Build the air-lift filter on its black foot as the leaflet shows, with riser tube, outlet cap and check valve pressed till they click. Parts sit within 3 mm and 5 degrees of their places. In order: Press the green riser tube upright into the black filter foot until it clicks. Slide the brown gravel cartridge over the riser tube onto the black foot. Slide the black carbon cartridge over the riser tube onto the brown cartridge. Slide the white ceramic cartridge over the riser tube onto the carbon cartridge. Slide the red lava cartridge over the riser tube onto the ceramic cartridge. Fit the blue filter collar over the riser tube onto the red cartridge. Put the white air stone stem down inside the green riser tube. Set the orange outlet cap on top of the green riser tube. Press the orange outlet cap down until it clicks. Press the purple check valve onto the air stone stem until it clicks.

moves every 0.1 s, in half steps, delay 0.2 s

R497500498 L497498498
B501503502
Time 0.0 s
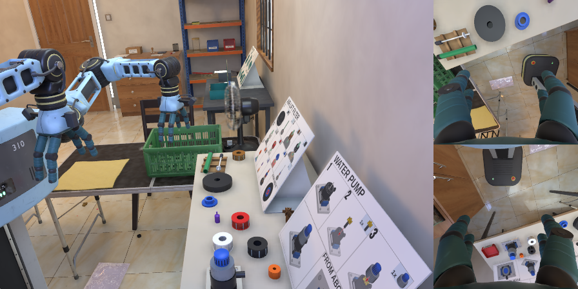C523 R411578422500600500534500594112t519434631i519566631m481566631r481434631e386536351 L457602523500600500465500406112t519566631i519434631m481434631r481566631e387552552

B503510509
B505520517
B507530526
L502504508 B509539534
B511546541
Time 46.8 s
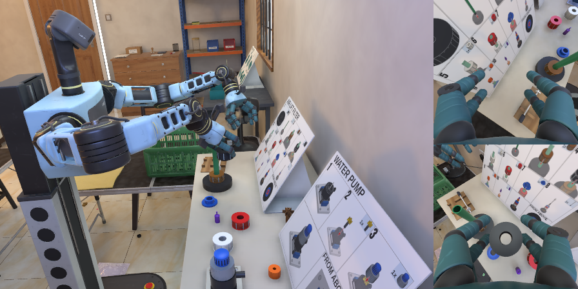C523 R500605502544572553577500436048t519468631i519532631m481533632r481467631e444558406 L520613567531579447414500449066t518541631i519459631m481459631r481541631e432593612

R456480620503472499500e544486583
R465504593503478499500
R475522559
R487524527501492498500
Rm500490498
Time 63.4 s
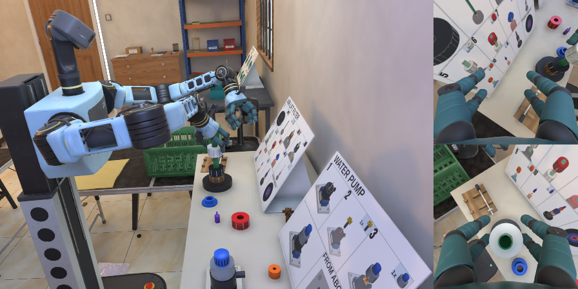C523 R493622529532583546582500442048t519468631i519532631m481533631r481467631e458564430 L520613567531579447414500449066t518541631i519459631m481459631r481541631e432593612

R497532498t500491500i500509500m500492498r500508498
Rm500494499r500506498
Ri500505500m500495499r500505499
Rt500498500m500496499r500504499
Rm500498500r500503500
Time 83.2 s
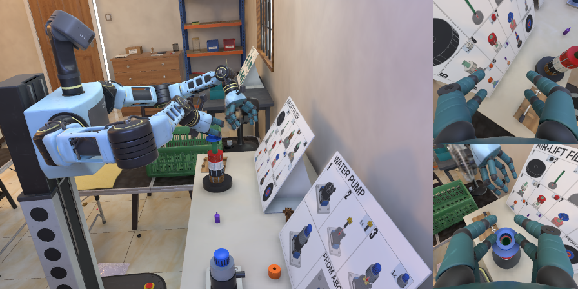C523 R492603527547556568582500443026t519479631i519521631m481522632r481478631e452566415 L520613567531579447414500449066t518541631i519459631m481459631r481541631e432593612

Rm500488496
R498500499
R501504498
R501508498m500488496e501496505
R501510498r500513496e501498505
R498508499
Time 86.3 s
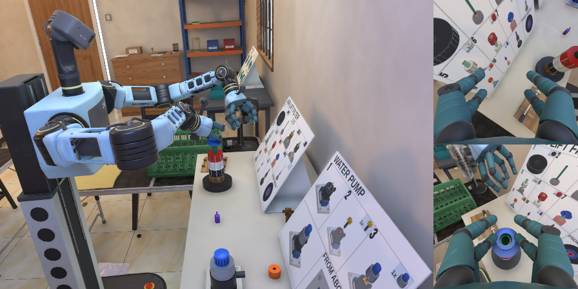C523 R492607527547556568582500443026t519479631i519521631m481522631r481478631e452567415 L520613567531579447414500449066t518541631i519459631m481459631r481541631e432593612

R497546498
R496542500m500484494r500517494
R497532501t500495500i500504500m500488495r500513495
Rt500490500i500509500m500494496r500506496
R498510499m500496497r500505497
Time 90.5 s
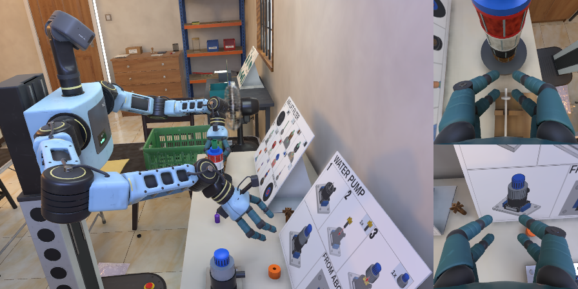C523 R526637425570571494491501400041t519471631i519529631m481529631r481471631e425577387 L492643547495583444400501509019t518518631i519482631m481482631r481518631e426606611

R514546436499518502500
R508530466
R504516486
hold
hold
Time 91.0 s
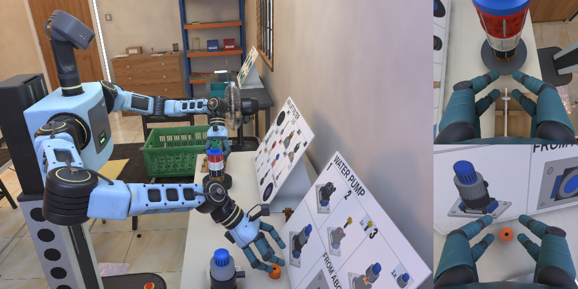C523 R528645412568572486479501402041t519471631i519529631m481529631r481471631e426579388 L492643547495583444400501509019t518518631i519482631m481482631r481518631e426606611

R497498501500502500500
hold
hold
L497520501
L496538500t500496500i500504500m500504500r500496500
L496550500
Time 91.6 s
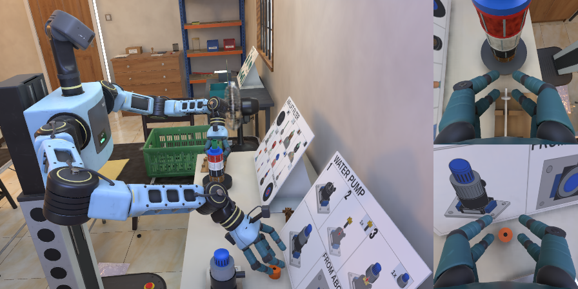C523 R528645411568572485478500402041t519471631i519529631m481529631r481471631e426579388 L492643547495583444400501509019t518518631i519482631m481482631r481518631e426607611

L497548501500500500500t500496500i500504500r500496500
L497534501t500496500i500504500m500504500r500496500
Lt500496500i500504500r500496500
Lt500496500i500504500m500504500r500496500
Lt500496500i500504500m500504500r500496500
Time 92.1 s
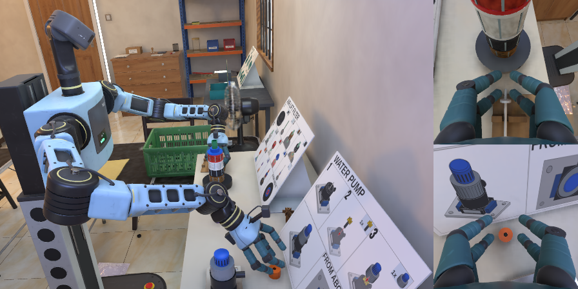C523 R528645412568572485478500402041t519471631i519529631m481529631r481471631e426579388 L491651547495583444400500509009t518512631i519487631m481487631r481513631e425609610

Lt500496500i500504500r500496500
Lt500496500i500504500m500504500r500496500
Lt500496500i500504500m500499500r500501500
L498496503t500498499i500504498m500504498r500495498
L499474506t501491494i500516491m500517491r500483491
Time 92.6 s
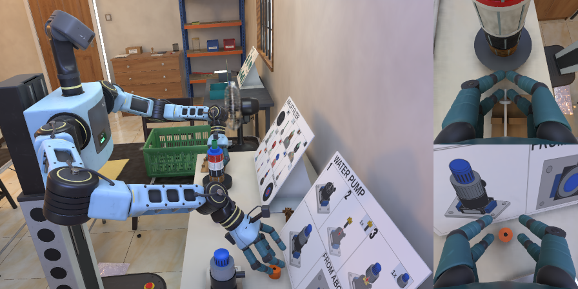C523 R528645412568572485478500402041t519471631i519529631m481529631r481471631e426579388 L491652547495583444400500509000t518507631i519492631m481491631r481509631e425609610

L499448513t501496497i500508496m500509496r500490496
L507420525500494500500t500499500i500502499m500503499r500496499
L513406538500488500500t499500500m500503499
L521400551500480500500t500499500
L527402564499472502500t500499499r500496498
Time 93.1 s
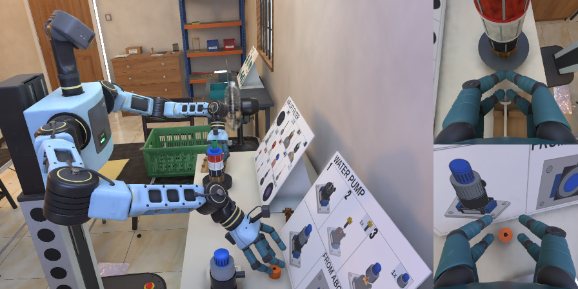C523 R528645412568572485478500402041t519471631i519529631m481529631r481471631e426579388 L492644549496583444400500508000t519507630i519494630m481491630r481508631e425606612

L528412576499462502500
L525424584499456502500
L519436583494452499500t500498500i500503499
L514442575487452495500
L508446562479454492500t500497501i500503501m500502501r500498501
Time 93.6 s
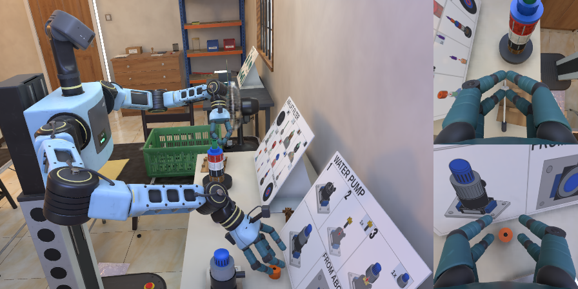C523 R528645412568572485478500402041t519471631i519529631m481529631r481471631e426579388 L498627562508583444401500486000t518507630i519493630m481492630r481506630e422599618

L503448550476456490500
L502450540474460489500i500503500m500503501
L501454531475464488500t500496498i500506497m500504498r500496498
L501464519478472490500t500495498i500507497m500505498r500495498
L500474512486480492500i500507497r500494498
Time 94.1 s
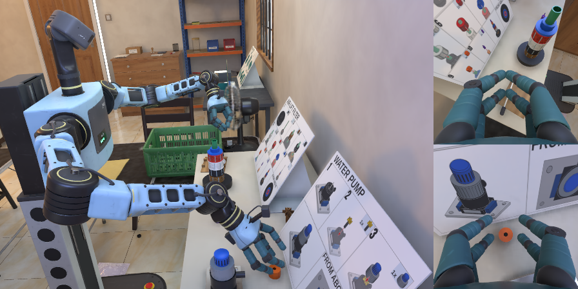C523 R528645412568572485478500402041t519471631i519529631m481529631r481471631e426579388 L500617573527575440409500459000t518506632i519493632m481493632r481506631e413597624

L500484504491488495500t500495498i500507497m500505498r500494498
Lt500496498
Lr500495498
hold
L497500501i500506497
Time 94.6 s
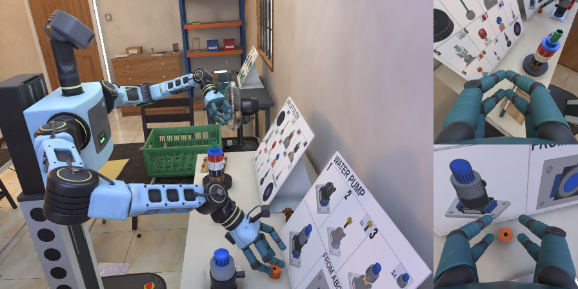C523 R528645412568572485478500402041t519471631i519529631m481529631r481471631e426579388 L501612575540567437415500447000t518505631i519493632m481493631r481506631e407595627

hold
Lt500497498
hold
L498506496503504502500t500499499i500504498m500503498r500497498
L496518486509510505500t500505500i500497499m500497499r500504499
L495534472516518509500t500512500i500489500m500490500r500511500
L494550459522526513500t500513500i500487500m500489500r500513500
L494562450529532514500t500509500r500510500
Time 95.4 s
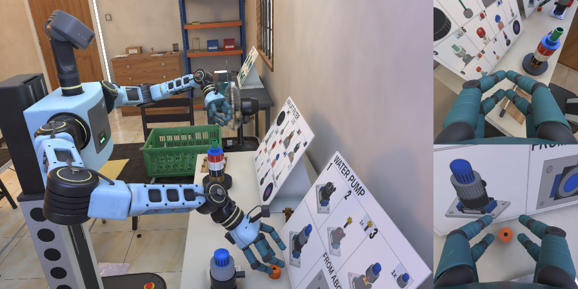C523 R528645412568572485478500402041t519471631i519529631m481529631r481471631e426579388 L501614574536570438413500450004t518511631i519491631m481490631r481509631e409596626

L492566447531534514500t500503500i500495500r500505500
L491566444534536513500
L491562444535536511500
L491558444536536509500
L491554444537536508500t500499500
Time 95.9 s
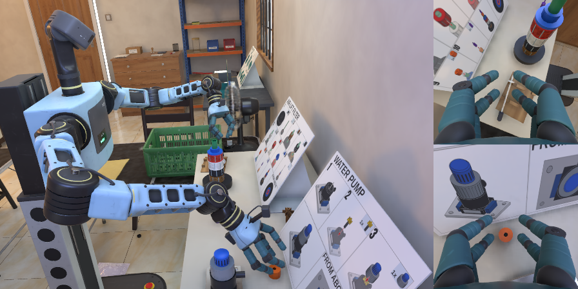C523 R528645412568572485478500402041t519471631i519529631m481529631r481471631e426579388 L499627564516584448404500471022t518519631i519481631m481482631r481519631e420599619

L492562447535534507500i500501500r500499500
L490576453532530505500
L492582463524524502500
L494578478
L496558491
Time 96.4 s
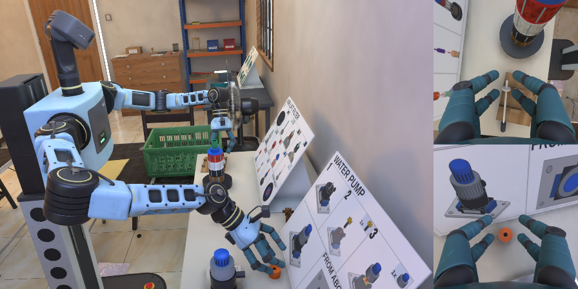C523 R528645411568572485478500402041t519471631i519529631m481529631r481471631e426579388 L497641554502594466400500493021t518518631i519482631m481481631r481518631e430601610

L497534498503502499500
hold
L497504501
hold
hold
